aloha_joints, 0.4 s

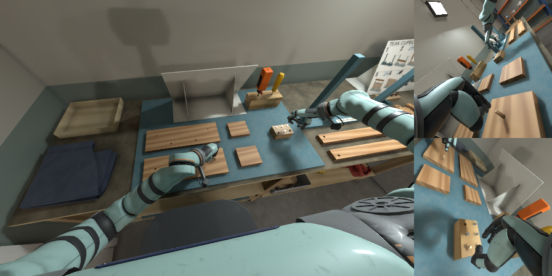R joints 21 83 -33 77 140 -60 -51, 437 -502 91, 0 1 -100, 70 71 1, 9, tips 14 24 91, 15 54 91, 5 36 62. L joints 24 13 -53 116 28 -71 39, 355 -97 79, 21 -25 -95, -61 73 -33, 0, tips 18 -37 68, 15 -39 104, 5 -37 62. Torso joints 299. Base. Head -10 52. Camera 101 -16 596, 55 -11 -83, -17 -98 1
[0.418, 0.227, -0.921, 2.017, 0.487, -1.242, 0.684, 0.00, 0.018, -0.037, 0.068, 0.015, -0.039, 0.104, 0.005, -0.037, 0.062, 0.364, 1.453, -0.581, 1.344, 2.447, -1.049, -0.887, 0.11, 0.014, 0.024, 0.091, 0.015, 0.054, 0.091, 0.005, 0.036, 0.062, 0.299, 0.000, 0.000, 0.000, -0.176, 0.908]

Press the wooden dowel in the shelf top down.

[0.405, 0.233, -0.938, 1.969, 0.448, -1.167, 0.664, 0.00, 0.018, -0.038, 0.068, 0.015, -0.040, 0.105, 0.005, -0.037, 0.063, 0.364, 1.453, -0.581, 1.344, 2.447, -1.049, -0.887, 0.10, 0.014, 0.024, 0.091, 0.014, 0.054, 0.091, 0.005, 0.036, 0.063, 0.299, 0.000, 0.000, 0.000, -0.173, 0.907]
